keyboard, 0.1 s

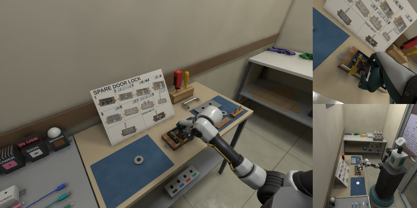R 129 603 515, 0 100 0, -58 0 81, 16, tips 17 25 107, 18 68 108, 7 45 64, -11 43 56, -22 42 51. Base. Camera 1452, -2 61 79, 100 3 0

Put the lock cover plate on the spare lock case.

> r7 x1 middle 0 1 1 ring 0 -1 4 little -1 2 0
